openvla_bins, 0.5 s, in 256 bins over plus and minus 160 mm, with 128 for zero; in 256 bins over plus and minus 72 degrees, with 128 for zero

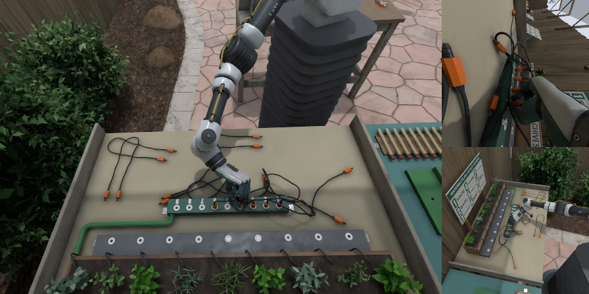R 61 182 736, 7 99 12, 97 -4 -24, 0, tips 9 38 122, 16 60 126, 7 45 63, -10 43 56, -22 42 51. Base. Camera 758, -4 -56 -83

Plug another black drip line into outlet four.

130 127 123 128 128 128 15 126 102 137 123 156 138 128 127 133 128 126 135 128 127 133 128 128 128
